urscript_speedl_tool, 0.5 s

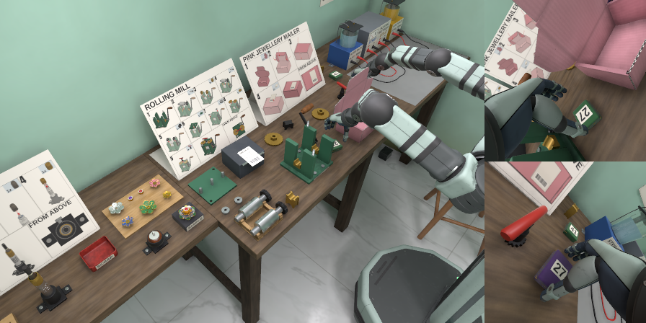R 509 967 1387, 0 100 1, -43 0 90, 81, tips 13 -8 104, 18 86 105, 3 87 105, -10 87 102. L 345 921 1020, 0 100 0, 44 0 -90, 72, tips 13 3 104, 18 -82 105, 3 -82 105, -10 -82 102. Base. Camera 996, -2 72 69, 100 2 0

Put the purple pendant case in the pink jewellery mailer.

speedl(in_tool([-0.002, 0.001, 0.013, 0.00, 0.00, 0.00]), a=5) # right
rq_move(84) # right
set_thumb([0.001, 0.036, 0.002]) # right
set_index([0.000, -0.019, 0.002]) # right
set_middle([0.000, -0.011, 0.000]) # right
set_ring([0.000, -0.017, 0.000]) # right
speedl(in_tool([0.000, 0.000, 0.000, 0.00, 0.00, 0.00]), a=5) # left
rq_move(29) # left
set_thumb([0.000, 0.000, 0.000]) # left
set_index([0.000, 0.000, 0.000]) # left
set_middle([0.000, 0.000, 0.000]) # left
set_ring([0.000, 0.000, 0.000]) # left
set_base([0.000, 0.000, 0.000])
